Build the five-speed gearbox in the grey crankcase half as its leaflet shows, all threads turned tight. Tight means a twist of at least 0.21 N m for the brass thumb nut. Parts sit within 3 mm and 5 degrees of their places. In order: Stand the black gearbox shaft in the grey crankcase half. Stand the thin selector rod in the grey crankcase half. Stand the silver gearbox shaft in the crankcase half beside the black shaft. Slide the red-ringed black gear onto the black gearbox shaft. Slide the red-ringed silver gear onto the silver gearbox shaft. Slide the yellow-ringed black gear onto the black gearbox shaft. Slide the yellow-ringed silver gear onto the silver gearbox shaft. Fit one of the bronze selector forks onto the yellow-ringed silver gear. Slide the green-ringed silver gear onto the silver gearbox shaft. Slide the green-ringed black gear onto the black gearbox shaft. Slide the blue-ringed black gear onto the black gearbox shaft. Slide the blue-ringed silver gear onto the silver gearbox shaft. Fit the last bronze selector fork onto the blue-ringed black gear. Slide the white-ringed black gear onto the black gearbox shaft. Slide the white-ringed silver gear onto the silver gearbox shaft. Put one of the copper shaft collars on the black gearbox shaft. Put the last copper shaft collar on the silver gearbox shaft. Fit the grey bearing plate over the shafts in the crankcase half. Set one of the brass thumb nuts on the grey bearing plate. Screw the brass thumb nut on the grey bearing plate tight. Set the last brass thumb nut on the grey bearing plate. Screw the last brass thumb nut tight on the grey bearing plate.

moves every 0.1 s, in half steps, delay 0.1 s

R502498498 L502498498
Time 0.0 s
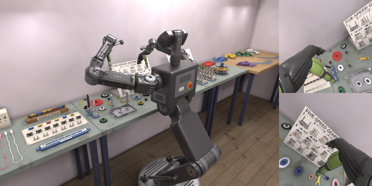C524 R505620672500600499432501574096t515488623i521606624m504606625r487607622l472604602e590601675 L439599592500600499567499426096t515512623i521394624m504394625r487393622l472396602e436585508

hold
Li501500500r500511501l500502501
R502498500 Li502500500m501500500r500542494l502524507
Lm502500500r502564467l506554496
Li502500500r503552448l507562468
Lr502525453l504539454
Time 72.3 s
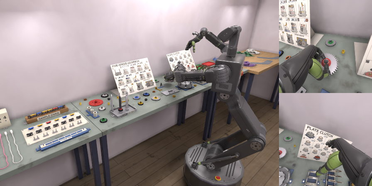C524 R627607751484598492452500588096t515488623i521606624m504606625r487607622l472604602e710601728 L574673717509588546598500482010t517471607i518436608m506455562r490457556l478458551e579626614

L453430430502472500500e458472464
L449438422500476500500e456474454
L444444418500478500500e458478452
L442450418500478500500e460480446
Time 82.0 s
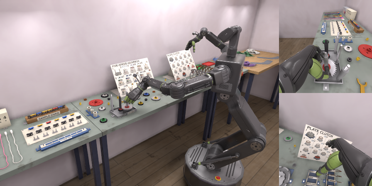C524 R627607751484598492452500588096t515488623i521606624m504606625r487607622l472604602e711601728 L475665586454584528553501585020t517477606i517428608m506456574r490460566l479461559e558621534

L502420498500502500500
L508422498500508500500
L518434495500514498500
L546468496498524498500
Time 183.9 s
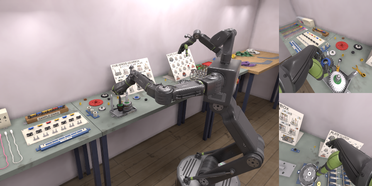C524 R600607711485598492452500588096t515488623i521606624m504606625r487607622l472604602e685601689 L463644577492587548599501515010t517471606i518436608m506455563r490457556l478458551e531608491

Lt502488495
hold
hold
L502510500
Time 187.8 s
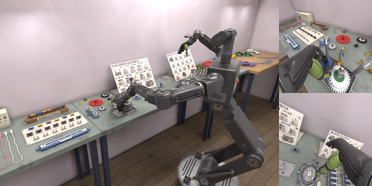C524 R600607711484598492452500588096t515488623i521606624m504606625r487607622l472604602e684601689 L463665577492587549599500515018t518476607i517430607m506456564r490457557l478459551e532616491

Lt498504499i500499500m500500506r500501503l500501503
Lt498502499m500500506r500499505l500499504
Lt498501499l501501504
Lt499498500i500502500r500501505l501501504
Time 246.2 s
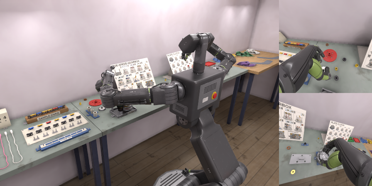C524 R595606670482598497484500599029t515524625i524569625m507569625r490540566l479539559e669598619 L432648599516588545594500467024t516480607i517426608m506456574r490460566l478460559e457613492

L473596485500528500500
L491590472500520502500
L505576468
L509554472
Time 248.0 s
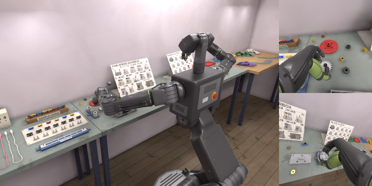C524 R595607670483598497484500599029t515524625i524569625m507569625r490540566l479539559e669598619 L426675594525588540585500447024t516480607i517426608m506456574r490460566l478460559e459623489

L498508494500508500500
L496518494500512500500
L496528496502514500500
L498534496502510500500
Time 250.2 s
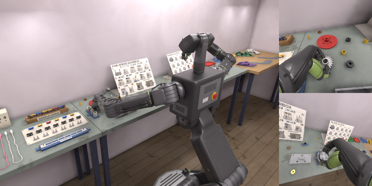C524 R595607670483598497484500599029t515524625i524569625m507569625r490540566l479539559e668598619 L426686593529588537579500439016t518474606i517432607m506456574r490460566l478460559e460628491

Li500505500
Li500499500
Lt500499499i501504499r500500499
Lt500495498i502508497m500500497r500500497l501500498
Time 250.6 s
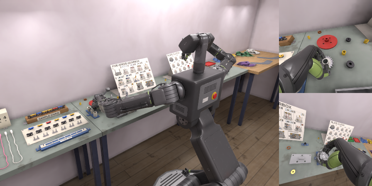C524 R595607670483598497484500599029t515524625i524569625m507569625r490540566l479539559e668598619 L425686593529588537579500439011t518471606i517434608m506456574r490460566l478460559e460628491

Lt500491496i502512495
Lm500500497r500500497l501500497
Lt500489496i501511495m500500497r500500497
Lm500500497r500500497l500500498
L502502496m500500497r500500497l500500498
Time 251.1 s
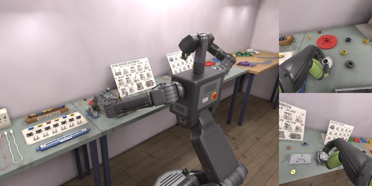C524 R595607670483598497484500599029t515524625i524569625m507569625r490540566l479539559e668598619 L425686593529588537579500439010t518471606i518435607m506456570r490460563l479460556e460628491

L502498496
L502490498m500500497r500500497l500499498
L500480498t501491497i502510496m500500497l500499498
L500470498t500495498i501507498m500500497r500499497l500499498
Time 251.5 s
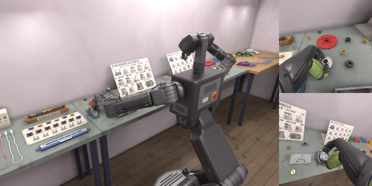C524 R595607670483598497484500599029t515524625i524569625m507569625r490540566l479539559e669598619 L426686593529588537579500439010t518471606i518436608m506456567r490460560l479460554e460628491

L502468498t500493497i501508497m500500497l500499498
L502470498t500495497i501507497m500499498e496484496
L500480498t501493497r499499499l500499499e496486500
Lt501492496i502509495
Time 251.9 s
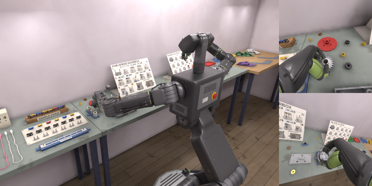C524 R595607670483598497484500599029t515524625i524569625m507569625r490540566l479539559e669598619 L426680593529588537579500439010t517471607i517436608m506456563r490459557l478459551e460625489

Lt501491496i502510495r500498499
Lt501490495i502511494
Lt501489495
hold
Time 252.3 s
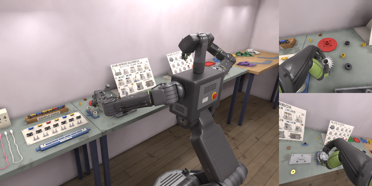C524 R595607670483598497484500599029t515524625i524569625m507569625r490540566l479539559e669598619 L425680593529588537579500439010t518471607i518436608m506455563r490458556l478458551e459624490

hold
L500478508
L501456520
L505432534502498500500
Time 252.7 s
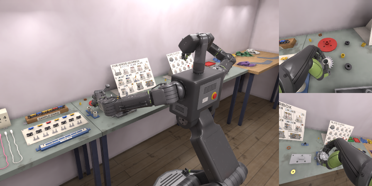C524 R595607670483598497484500599029t515524625i524569625m507569625r490540566l479539559e669598619 L426679593529588537579500439010t518471607i518436608m506455563r490457556l478458551e459624490

L516422539500492500500
L530412537500482500500
L541412526500470500500
L553414514500466500500
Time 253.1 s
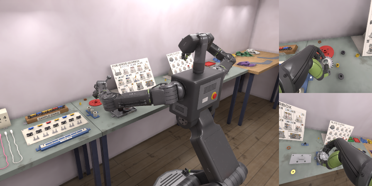C524 R595607670483598497484500599029t515524625i524569625m507569625r490540566l479539559e669598619 L428663601527588539583500444010t518471607i518436608m506455563r490457556l478458551e458618495

L564416503502466500500e496464506
L574422491502468500500
L579432479500470498500
L585444468500470498500
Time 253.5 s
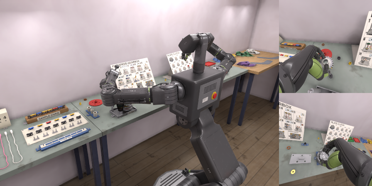C524 R595607670483598497484500599029t515524625i524569625m507569625r490540566l479539559e669598619 L441646603515588545594501466010t518471607i518436608m506455563r490457556l478458551e458611495

L590454462500470498500
L592468456500470498500e501480516
L592482450500468498500
L584504450500468498500
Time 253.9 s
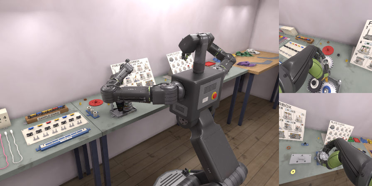C524 R595607670483598497484500599029t515524625i524569625m507569625r490540566l479539559e669598619 L457636597506588548599501486010t518471607i518436608m506455563r490457556l478458551e458607497

L570524457500468498500
L547542468498472498500
L527546481498478498500
L512532489
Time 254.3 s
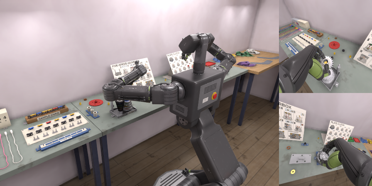C524 R596607670482598497484500599029t515524625i524569625m507569625r490540566l479539559e668598619 L473639587494587549599501512010t518471607i518436608m506455563r490457556l478458551e459609504

hold
hold
hold
hold
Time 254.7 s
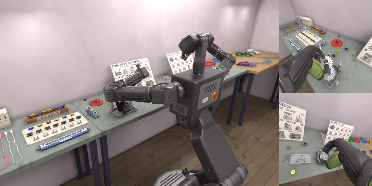C524 R595607670483598497484500599029t515524625i524569625m507569625r490540566l479539559e668598619 L475643586492587548599500517010t518471607i518436608m506455563r490457556l478458551e460612506

hold
L500512498
L500524496
L500528494502500502500e500512494
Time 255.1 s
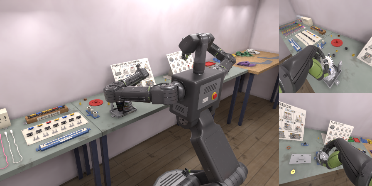C524 R595607670483598497484500599029t515524625i524569625m507569625r490540566l479539559e668598619 L475646586492588548599500516010t518471607i518436608m506455563r490457556l478458551e460612506

L500526496e500508496
L500526496
L500524496
L500522496
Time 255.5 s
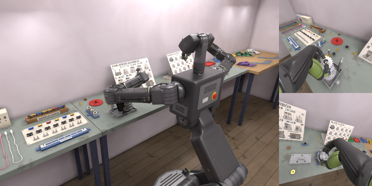C524 R595607670483598497484500599029t515524625i524569625m507569625r490540566l479539559e668598619 L475652586491587548599501516010t518471607i518436608m506455563r490457556l478458551e460615505

L500522498
L500514498
hold
hold
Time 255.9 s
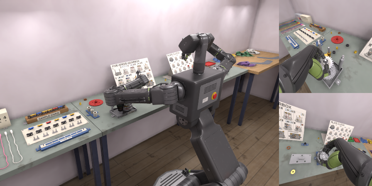C524 R595607670483598497484500599029t515524625i524569625m507569625r490540566l479539559e668598619 L475656586491587549599501517010t518471607i518436608m506455563r490457556l478458551e460617505

L500506496
L500516496
L500522496
L500518498
L500508498
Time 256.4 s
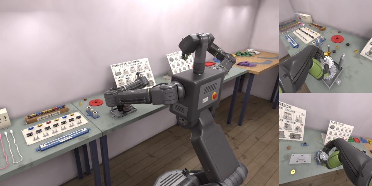C524 R595607670483598497484500599029t515524625i524569625m507569625r490540566l479539559e668598619 L475659586491587548599501517010t518471607i518436608m506455563r490457556l478458551e460619505

hold
hold
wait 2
L500500496t501494498i501506498
Lt499500500i500501500
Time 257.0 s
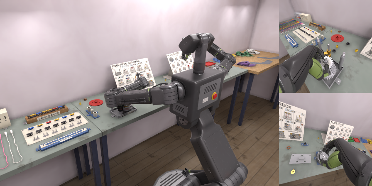C524 R595607670483598497484500599029t515524625i524569625m507569625r490540566l479539559e668598619 L475660586491587549599501516010t518471607i518436608m506455563r490457556l478458551e460620505

Lt500502500i500498500
L500500498t499505501i499495500
Lt499508501i499492499m500501503r500501502l500501501
Lt498508501i499492499m500500506r500503503l500500503
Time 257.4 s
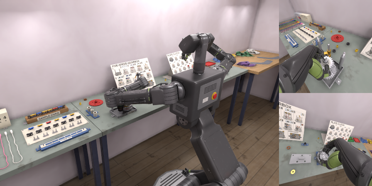C524 R595607670483598497484500599029t515524625i524569625m507569625r490540566l479539559e668598619 L475660586491587549599501516015t518474607i517433608m506455563r490457556l478458551e460620504

Lt498507500i499494500m500500506r500502506l500501503
Lt498504499i500496500m500500506r500501504l501502506
Li500498500m500501506r500500507l501502506
Lt499496499i500503499m500501504r500500504
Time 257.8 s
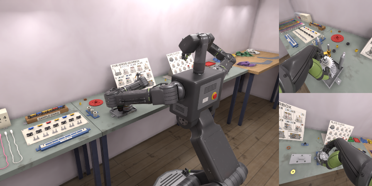C524 R595607670483598497484500599029t515524625i524569625m507569625r490540566l479539559e668598619 L475660586491587549599501516025t517480606i517426607m506456570r490460561l478460556e460620505

Lt500491499i501508498m500500499r500499500l501500500
Lt501487497i502512496m500500497r500500497l501500497
Lt501490498i501509497m500500497
Lt500505502i499495503m500500503r499500502l500500502
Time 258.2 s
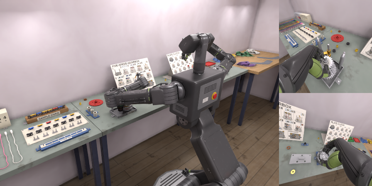C524 R595607670483598497484500599029t515524625i524569625m507569625r490540566l479539559e668598619 L475661586491587548599501516011t517471604i518435605m506457571r491460562l479461557e460620505

Lt500508502i499493504r499500502
Lt499509502i498492503r500500502
Lt499507502i499497501r500500502
L500484498t499504501
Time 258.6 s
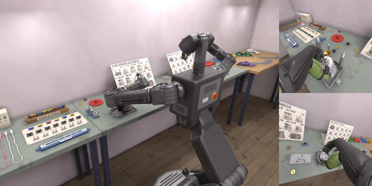C524 R595607670483598497484500599029t515524625i524569625m507569625r490540566l479539559e668598619 L475660586491587549599501516021t517478606i517428608m506456574r490460564l479461559e460620505

L500466498e496478502
L500442498500500500500t500499500e496466506
L498424498t500497499i500501499e496464506
L479422515496498498500e499460514
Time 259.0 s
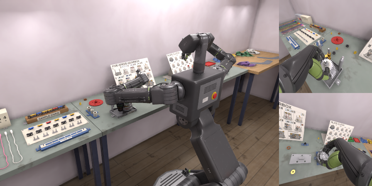C524 R595607670483598497484500599029t515524625i524569625m507569625r490540566l479539559e668598619 L475652586491587548599501517024t517481607i516428608m506456574r490460566l479461559e460616505

L452430536490496498500t500501499i500497499e503460526
L430444551488496499500t500503500e505466528
L422460557490498496500e507470530
L419480560492498498500e512480536
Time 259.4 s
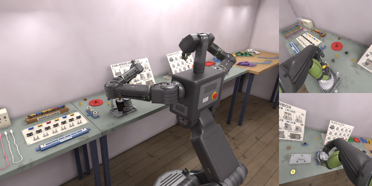C524 R595607670483598497484500599029t515524625i524569625m507569625r490540566l479539559e669598619 L464639594492591542598500519025t517481606i516425607m506456574r490460566l479461559e460608510

L418502558492496498500e516494543
L430530549494496498500e516506539
L446562536494498500500e516524535
L467572521496498500500e511528522
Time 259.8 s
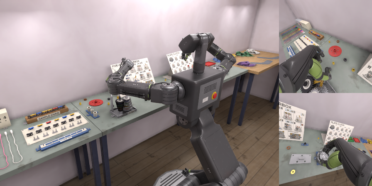C524 R595607670483598497484500599029t515524625i524569625m507569625r490540566l479539559e669598619 L448642606493593536598499521026t516482606i516425607m506456574r490460566l479461559e463605518

L486566509498498500500
L496542498
L500514496
L500502496500500500500
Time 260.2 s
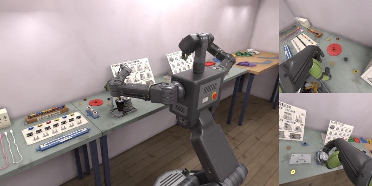C524 R595607670483598497484500599029t515524625i524569625m507569625r490540566l479539559e669598619 L445653608493594534598500522026t516482606i516425607m506456574r490460566l479461559e465611521

hold
hold
L500498498 B504503500
B514510500
B525519501
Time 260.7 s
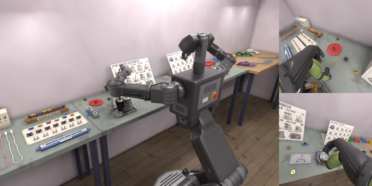C524 R595607670482598497484500599029t515524625i524569625m507569625r490540566l479539559e668598619 L445653609493594533598500522026t516482606i516425607m506456574r490460566l479461559e464611521

B535527501
B543533501
B548537501
B549538502
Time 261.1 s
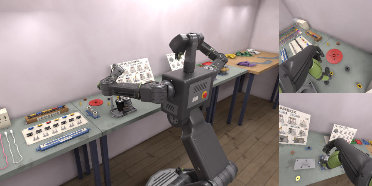C524 R578606674482598497483500599029t515524625i524569625m507569625r490540566l479539559e650598624 L428653612493594534598500522026t516482606i516425607m506456574r490460566l479461559e447611525

B547536502
B543532501
B536527501
B528521501
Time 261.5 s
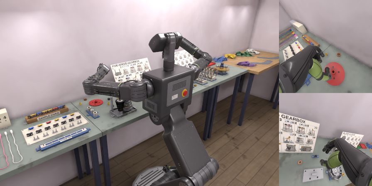C524 R551607680483598497483500599029t515524625i524569625m507569625r490540566l479539559e626598629 L402654618493594533597499522026t516482606i516425607m506456574r490460566l479461559e423611530

B517513501
hold
hold
hold
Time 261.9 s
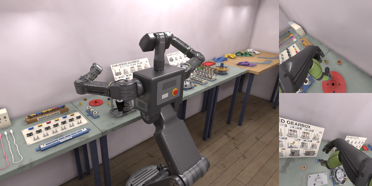C524 R540607683483599497483500599029t515524625i524569625m507569625r490540566l479539559e616598632 L391654620493594533597499523026t516482606i516425607m506456574r490460566l479461559e412611532

hold
hold
hold
hold
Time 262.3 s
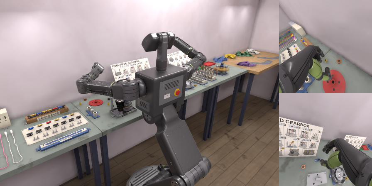C524 R543607683482598497483500599029t515524625i524569625m507569625r490540566l479539559e616598632 L393653620492594533597500523026t516482606i516425607m506456574r490460566l479461559e413611533

hold
hold
hold
L490506508
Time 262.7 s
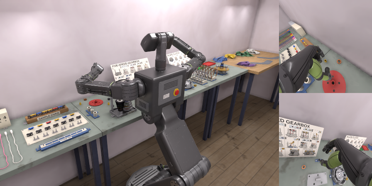C524 R542607683483598497483500599029t515524625i524569625m507569625r490540566l479539559e616598632 L392653620492594533597500523026t516482606i516425607m506456574r490460566l479461559e413611532

L477518521
L469542531
L466564538
L466578538
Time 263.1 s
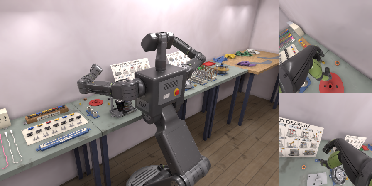C524 R542607683483598497483500599029t515524625i524569625m507569625r490540566l479539559e615598632 L388658624493594533597499523026t516482606i516425607m506456574r490460566l479461559e415613536

L469578533
L479566523
L486552511
L494526502
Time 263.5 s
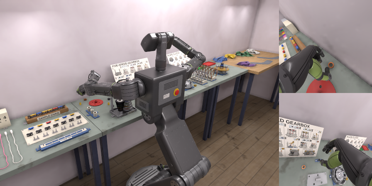C524 R542607683483598497483500599029t515524625i524569625m507569625r490540566l479539559e616598632 L382674632493594533597499523026t516482606i516425607m506456574r490460566l479461559e422620545

L498508498
L500498498500500502500
hold
hold
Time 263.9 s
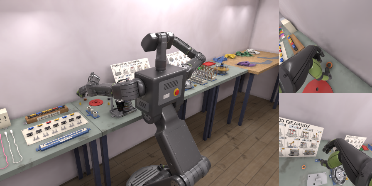C524 R542607683483598497483500599029t515524625i524569625m507569625r490540566l479539559e616598632 L381678633492594533597500522026t516482606i516425607m506456574r490460566l479461559e424622546

hold
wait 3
L498498496
hold
hold
